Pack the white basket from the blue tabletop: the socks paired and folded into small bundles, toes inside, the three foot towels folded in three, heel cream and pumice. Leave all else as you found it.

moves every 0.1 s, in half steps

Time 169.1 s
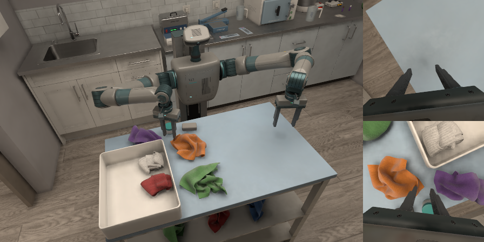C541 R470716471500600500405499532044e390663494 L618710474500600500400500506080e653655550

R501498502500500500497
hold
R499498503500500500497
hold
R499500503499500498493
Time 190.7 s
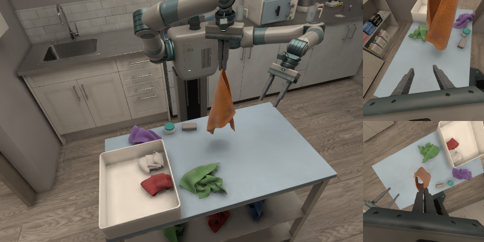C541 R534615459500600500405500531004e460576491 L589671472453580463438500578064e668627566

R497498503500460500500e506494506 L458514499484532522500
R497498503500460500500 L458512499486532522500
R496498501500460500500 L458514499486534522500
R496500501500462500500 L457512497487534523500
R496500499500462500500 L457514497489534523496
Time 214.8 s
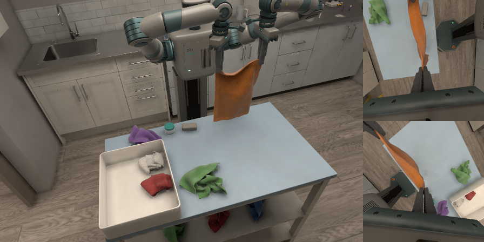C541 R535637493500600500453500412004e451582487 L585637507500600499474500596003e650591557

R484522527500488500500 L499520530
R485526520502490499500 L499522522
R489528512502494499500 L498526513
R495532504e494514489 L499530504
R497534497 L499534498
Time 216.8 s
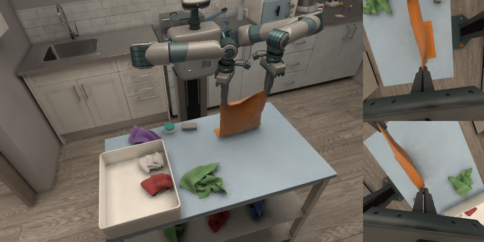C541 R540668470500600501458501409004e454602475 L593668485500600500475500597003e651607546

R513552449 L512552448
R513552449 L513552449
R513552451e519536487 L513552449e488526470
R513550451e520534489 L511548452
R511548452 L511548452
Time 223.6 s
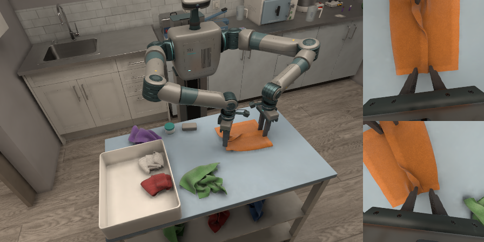C541 R544726463500600500467500406038e461636467 L595726479500600501473499596038e653638537

R498498501
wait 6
R496500493
R491500486
R489500480
R489498478502502499500
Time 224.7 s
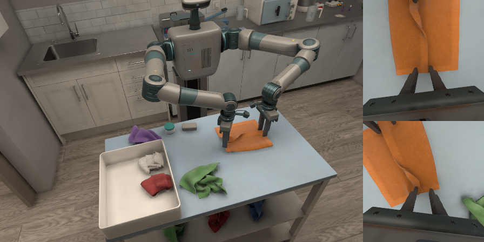C541 R543726461500600500467500406038e461636467 L595726479500600501473499596038e653638537

R491498478
R491498478
R491500478
R491500480
R493500485
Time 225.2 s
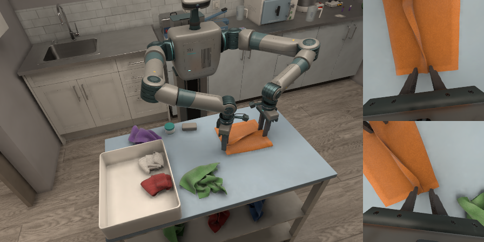C541 R541726456500600501466501406038e459637467 L595726479500600501473499596038e653638537

hold
hold
hold
hold
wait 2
R498482501498498501500 L498482501e497484499
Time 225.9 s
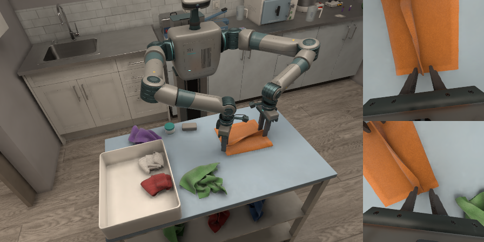C541 R541726455500600501466501406038e459637467 L595726479500600501473499596038e653638537

R498466501e503476503 L498466501498500501500e501476502
R499454503 L498454501e499472503
R497452505498498501497 L497454505497500499497e501480504
R493456517498496501500 L496460514e501486504
R489462531500494500497 L493464523499500498497e505484509
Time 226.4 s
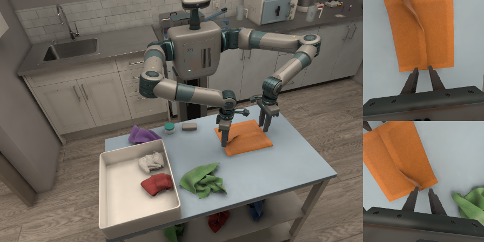C541 R541718456500600499468499405032e458631467 L595718479500600499473501596032e653633538

R485468549500490500500 L489472535
R481474563500488500500 L484478547
R481484570500486500500 L484486554
R483492569500486500496 L484494554500500500496
R487500568502486499500 L484500552
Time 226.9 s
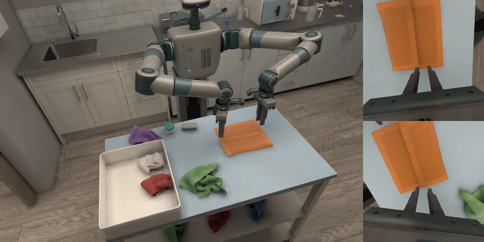C541 R537714469500600499476499403028e455628468 L592715489500600499473501596028e656631542

R491504568502488499500 L484506552
R494510571502486499500 L484514554503502501500
R496514569501488502500 L484518554
R496512552501490502500 L489514542
R497508528500496500497 L493506523500500500500
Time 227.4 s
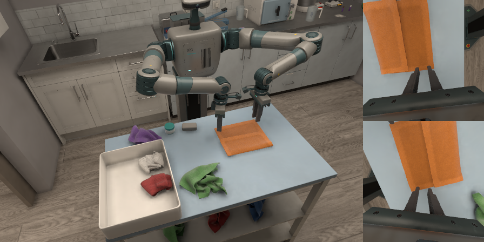C541 R537717482500600499484499401028e456628468 L589718498500600500474500597028e658633545

R497502511500498500497
L497500503
hold
hold
hold
hold
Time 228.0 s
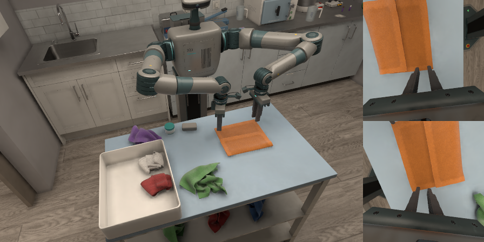C541 R537717482500600499485499401025e456628468 L589718499500600500474500597028e658633545

R498498501500540500500e504496501
R498498501499578498500
R498498501499610498500e503492501
R498498501499622498500
R498498501500624500500e507492502
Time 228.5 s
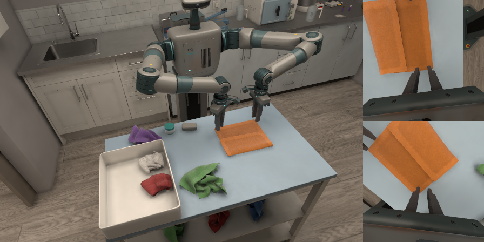C541 R537717482500600499432499427025e456627468 L589718499500600500474500597028e658633545

R499498503502626499500
R499500503500624500500e505486503
R499500503499626498500 Le497494497
R498498501499624498500
R499496503499626498500
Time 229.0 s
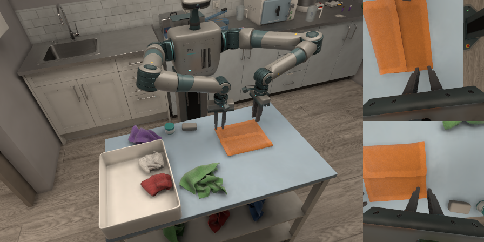C541 R537717482500600499400500507025e457624468 L589718499500600500474500597028e658632545

R496498501499624498500
R496500501500618500500e507492502
R498500501500586500500
R499498503
hold
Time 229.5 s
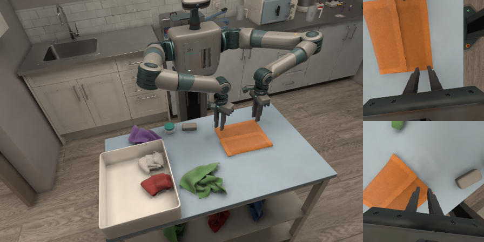C541 R537717482499600500424500565025e458622469 L589718499500600500474500597028e658632545

hold
hold
hold
R497502509499516498500 L497500505
R497506518499532498500 L496502508500502500500
R497510522502542499500 L496506512
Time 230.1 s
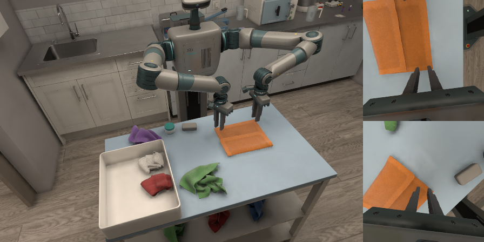C541 R537718484500600499431500573025e458622469 L589719499500600500474500597028e658632545

R497512524502544499500 L494506513
R497512522502542499500 L496508512500502500500
R497512522500538500500 L495508510
R496512518500534500500 L495510510
R497514516500532500500 L495512510
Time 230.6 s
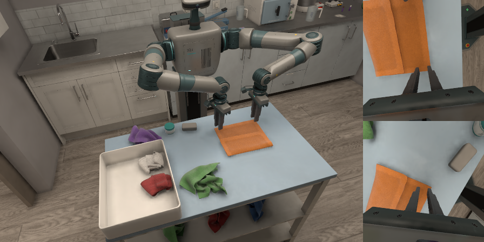C541 R536720488500600500454500589025e459623469 L589721501500600500475500597028e658633546

R496514514499530498500 L497512509
R496514514499526498500e506504500 L496512508
R497514511500522500500 L498512507
R497514509500520500500 L496514508
R496516506500516500500 L498516507
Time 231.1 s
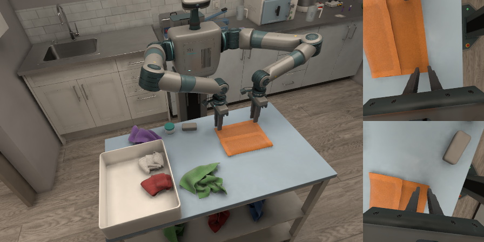C541 R536724490500600500471500596025e460624469 L588724503500600500475500597028e659635546

R496516506500514500500 L497516505
R497512503
L497504503
hold
hold
hold
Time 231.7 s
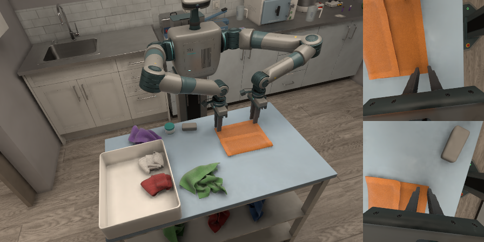C541 R536726490500600500475500597025e461626468 L588726503500600500475500597028e659637546

L498500501
R498504501 L498504501
R498508501 L498508501
R499514503 L498512501
R499514503 L498512501
R499512503 L498512501
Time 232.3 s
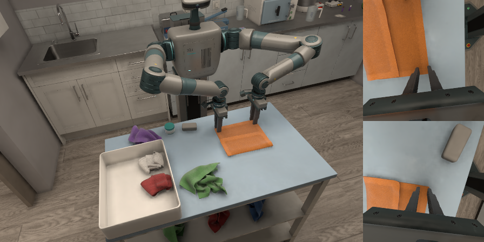C541 R536728490500600500475500597025e461627468 L588728503500600500475500597028e659638545

R498508501 L496508501500500500497
R498508501 L496506501
hold
R498506501 L499504503
R498504501
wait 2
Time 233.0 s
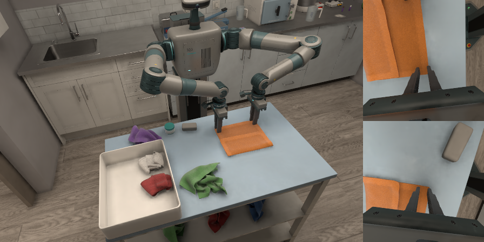C541 R536728490500600500475500597025e461628468 L588728503500600500475500597025e659639545

R498504501500500500497 L498504501500500500497
R499504498 L499504498
R499504496500500500494 L499502498500500500495
R498504494 L501502496
R500504494500500500495 L500504494502500499495
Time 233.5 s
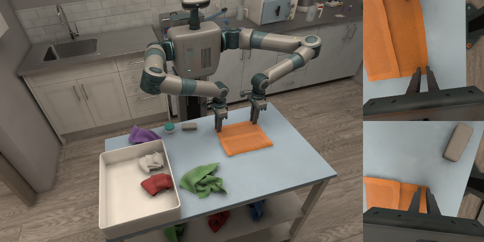C541 R536728490500600500475500597017e461628468 L588728503500600499476500597017e658639545

R500504494 L502504493
R499504492500500500494 L500502494500500500493
R499504492500500500494 L502504493500500500493
R499504492499500498495 L500504494500500500495
L501504496
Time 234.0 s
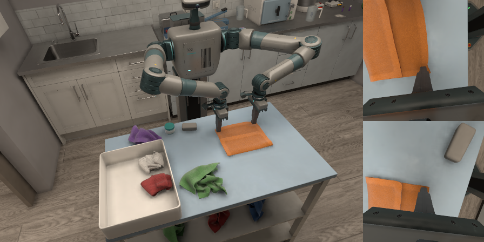C541 R537728488500600500475500597000e461628468 L588728501500600500476500597000e658639545

L499502498499500498500
R497504499500500500500
hold
hold
hold
R497496499 L500496500
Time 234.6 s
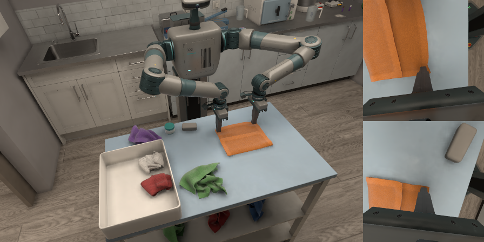C541 R537728488501600500475500597000e460628468 L589728501500600500476500597000e658638544

R497488499 L500488500
R497484499 L500484500
R499484503499500503515 L499484503500500500515
hold
hold
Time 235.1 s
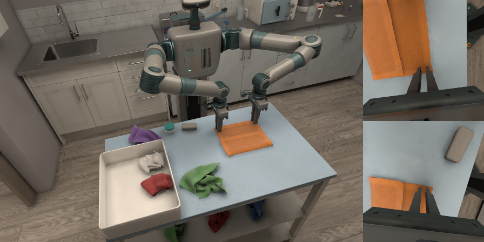C541 R537726488500600500475500597015e461626468 L589726501500600500476500597015e658637545

R498496501500502500500 L499496503
R497498499500502500515 L498498501500500500515
hold
R496498501500500500515 L497498503500500500515
hold
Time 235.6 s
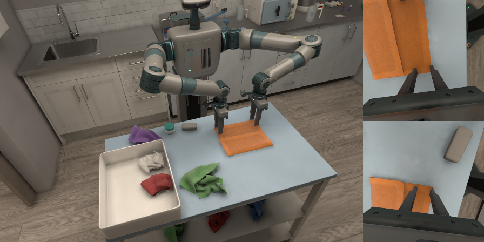C541 R537726488499600500476500597045e461626468 L589726501500600500476500597045e658637545

R497500503 L497500503
R499502503 L498502501
R499506503 L498504501
hold
L499502503
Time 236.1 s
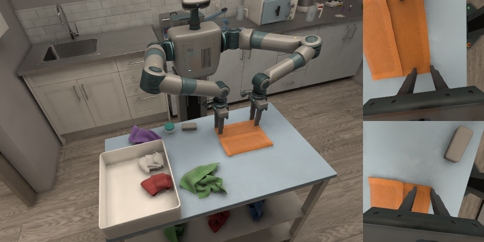C541 R537727488499600500476500597045e461627468 L589727501500600500476500597045e658638545

hold
hold
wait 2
R498502501 L498502501
R498506501 L498506501
R498510501 L498510501
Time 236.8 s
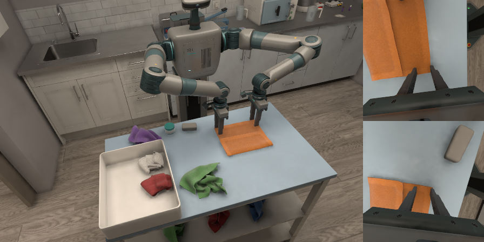C541 R537727488499600500476500597045e461627468 L589727501500600500476500597045e658638545

R498512501 L498510501
R496510501 L496510501
R496510501
hold
R498506501
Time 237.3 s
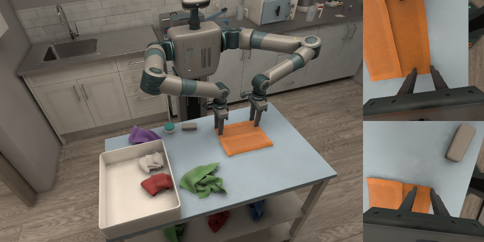C541 R537728488499600500476500597045e461628468 L589728501500600500476500597045e658639544

hold
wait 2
R498504501500500500496 L498504501500500500496
R497504499 L497504499
R499504496500500500496 L499504498500500500496
L501504496
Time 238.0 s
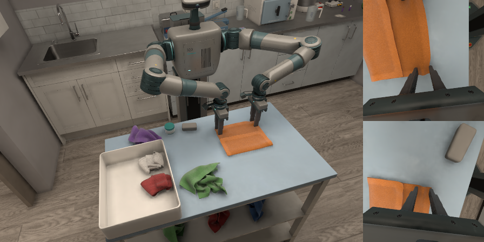C541 R537728487499600500476500597037e461628468 L589728501500600500476500597037e658639544

R498504494500500500496 L501504496500500500496
R500504494 L500504494
R500504494500500500495 L500504494500500500495
R499504492 L500504494
R499504492500500500496 L500504494500500500496
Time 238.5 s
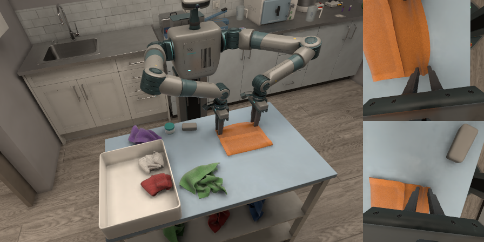C541 R537728486499600500476500597024e461628468 L589728499500600499476500597024e658639544

L500504494
R500506494500500500496 L501504496500498500496
R500504494 L501506496
R499504492500500500496 L501504496500500500496
L502504493
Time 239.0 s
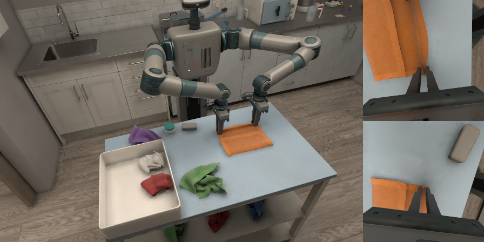C541 R537728485499600500476500597016e461629468 L589728498500600500476500597016e658639544

R499504492500500500496 L502504493500500500496
L502506493
R499506492500500500494 L502504493500500500494
R499504492500502500494 L502504493500500500494
R499504492 L500504494
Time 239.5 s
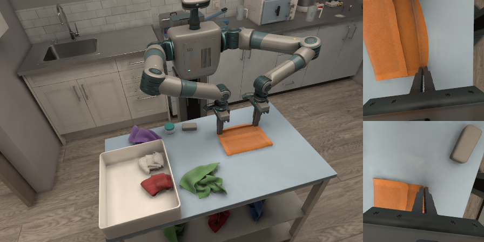C541 R538728484499600500476500597005e461629468 L590728497499600500476500597005e657639544

hold
hold
L499506498499500498490
hold
hold
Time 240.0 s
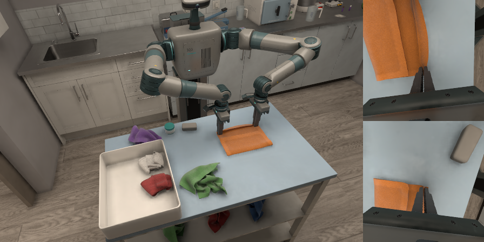C541 R538728483499600500476499597005e461629468 L590728496500600500476500597004e657639543

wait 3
R499498496497498499500 L499498498
R498490494 L501490497
R499480492 L502480493
R499472492 L501472491500500500500
R503464489502500499500 L502464487503500501500
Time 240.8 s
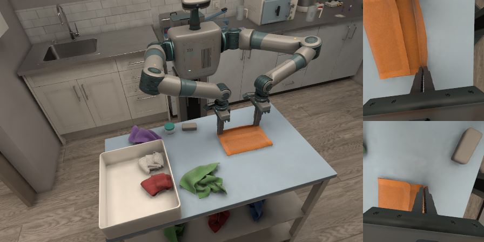C541 R538725482500600500475500597005e460628468 L590726495500600500476500597004e657638543

R503462482504500501500 L503460482505500503500
R506462473509500501500 L506460473509500501500
R507466464513500502500 L507464464513500502500
R509472459518500504500 L509474459518500503500
R508482455521500506500 L510482454521500506500
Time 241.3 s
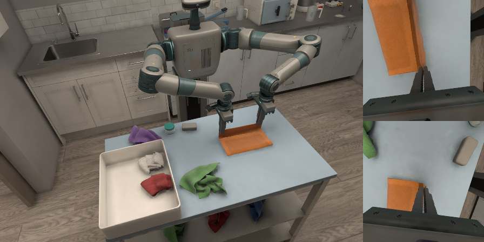C541 R540719475498600508476492597005e459626468 L592719488498600509476491597004e655635540

R509488453523500507500 L509490453523500507500
R509494453525500506500 L509494453525500506500
R510502454525498506500 L508500455525500506500
R509508459525498506500 L509506459525500504500e453516448
R507516464521500506500 L507514464523500505500e454522452
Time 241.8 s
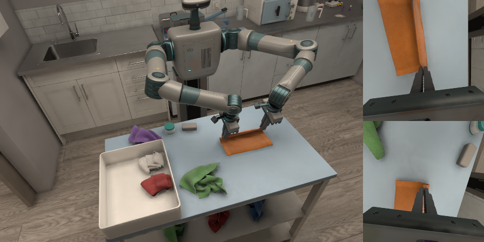C541 R542719465493596526476473593005e465633468 L594719479493596526477473593004e647637531

R507520470518500504500 L507520470520500504500e455526454
R504522475516500505500 L504522475516500503500e460524461
R504520480514500504500 L504520480514500504500
R501518485512500504500 L503520484513500502500
R501514489509500503500 L503516489511500503500
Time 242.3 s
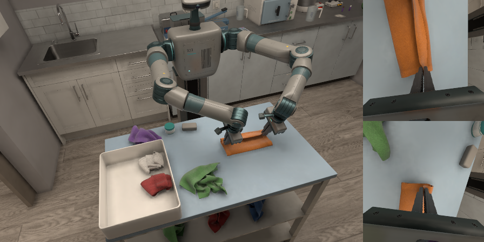C541 R543723460491592537477462590005e472641468 L595723474490592537477462590004e640641524

R500510494507500502500 L500510494
hold
hold
hold
hold
hold
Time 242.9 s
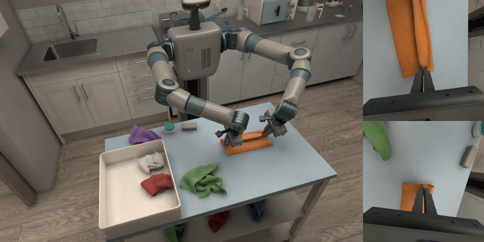C541 R543724460490592539477460589005e474643468 L595724473490592539478460589004e638643522

R496496508500500500510 L497494509502500499511
R492490515500500500524 L495490516502500499525
R492486522 L494486521
R492486522500500500539 L494486519500500500515
R495490516 L494488515
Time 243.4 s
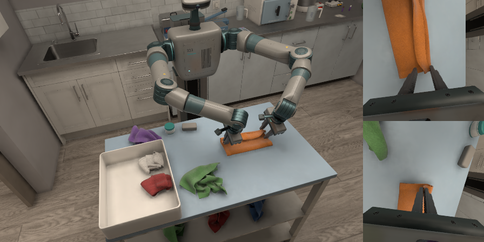C541 R543723462490592539477460589005e472642468 L595723475490591540478459589044e639642523

R495492510 L495492510
hold
L497496505
hold
R499498503
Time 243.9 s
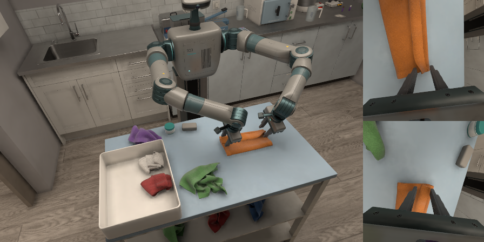C541 R542722463490592539477460589044e471641468 L595722477490591540478459589044e640642524

hold
hold
R499494504491502497500 L496494501491500497500
R503490508479502494500 L494490502479500494500
R503488509472504492500e474458498 L492488501470500493500
R504490511470502491500 L492488501468500492503
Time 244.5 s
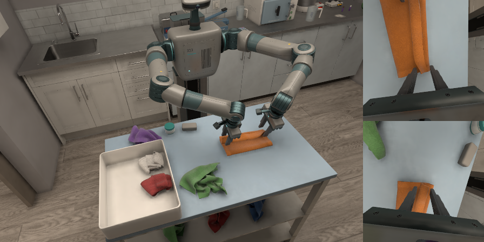C541 R543721464493595529477470593044e468637468 L594721477493595529477470592046e643639527

R504492507470502491500 L494492500468500492500
R506498504468502492500 L493496498468500492500
R508502504466502492500 L493504498466500492500
R508508506463502491500 L491508499463500491500e524490528
R508512506465500491500 L492512501466500492500e521492525
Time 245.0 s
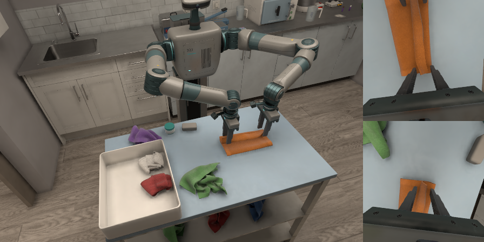C541 R545721465498600505478495597044e465629468 L593722476499600505476495597047e649636533

R506516506472500492500 L492514501472500492500
R503516503482500496500 L494516500482500496500
R501516502 L496516499
R500514500 L497514499
R498510501 L498510501
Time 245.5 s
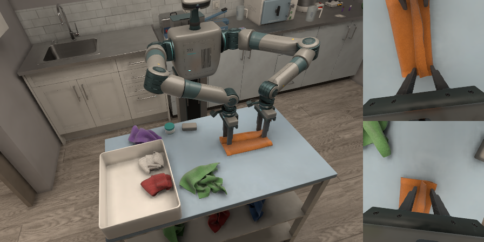C541 R546725465501600495478505597044e465627468 L592725476501600495475505597047e651636536

R498506501
hold
hold
hold
R499500492 L502500493
R503498484 L504498486
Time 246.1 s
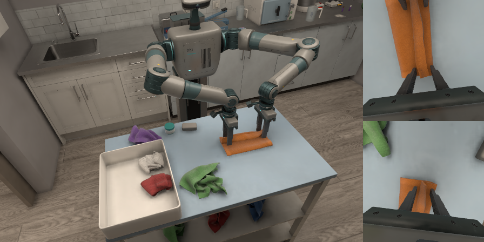C541 R546725465501600495478505597044e465628468 L592725476501600495475505597047e651637536

R504498475 L506498479
R506498473499498498500 L504498475
R506500473 L504500475
R506500473 L504498475
R506500473 L505498477
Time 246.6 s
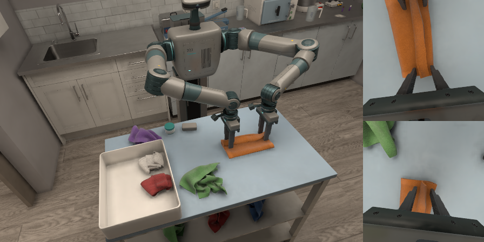C541 R547726459501600495477505597044e466629468 L594726471501600495475505597047e650637534

R504498475 L505498477
R503498482 L503500484
hold
R499500498
hold
hold
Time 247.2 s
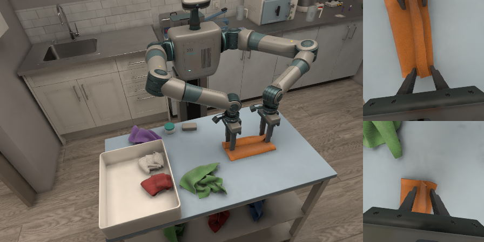C541 R548725456502600495477505597044e466630468 L595726467501600495475505597047e649638533

hold
R498496501 L498496501
R498494501 L498492501
R498492501 L498490501
R498492501
L500494500
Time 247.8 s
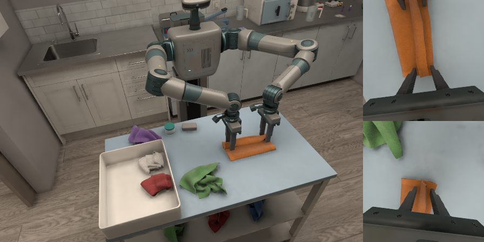C541 R548725456502600495477506597044e466630468 L595725467501600495475505597047e649637533

R499496498 L501496497
R501498491 L501496491
R504498486 L502498487
R504498482 L503498482
R505498477 L505498477
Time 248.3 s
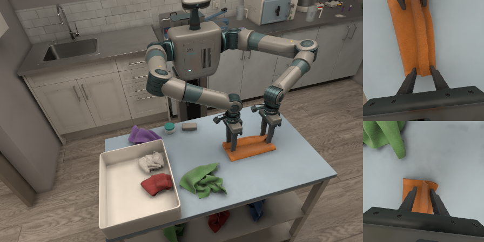C541 R549725453502600495477505597044e467630468 L595725465501600495475505597047e648638532

R506498473 L506498473
R505498471500500500500 L505498471
R503498478 L504498480
hold
hold
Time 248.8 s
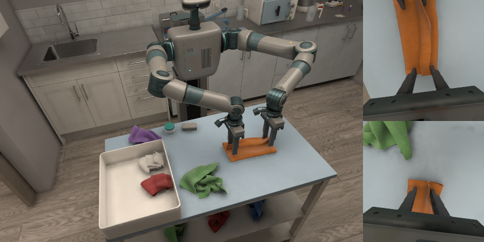C541 R550725448501600495477505597044e469632468 L597725460501600495475505597047e646638530

hold
hold
hold
R501496496 L499494498
R503496489 L500490494
R503494484 L501486491e491494491
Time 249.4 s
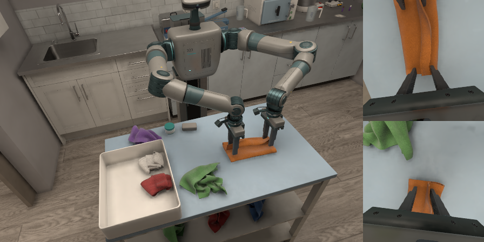C541 R550724448501600495477505597044e469632468 L597724460501600495475505597047e646638530

R504496482 L501486489e487492487
R504496482 L501486485
R504496480 L503488482
R504496480 L506490479
R502496480 L506490479
